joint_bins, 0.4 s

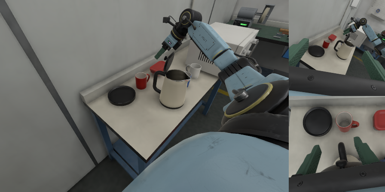R joints 24 66 8 76 -105 84 -29, 472 -613 295, 55 14 -82, 25 -97 0, 68. L joints 41 32 -17 136 -101 61 11, 375 49 489, 34 -93 -11, -92 -36 17, 110. Torso joints 387. Camera 78 -61 606, 50 -55 -67, -74 -68 0

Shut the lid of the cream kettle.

57 120 207 154 128 141 123 158 128 128 128 128 128 128 128 255 128
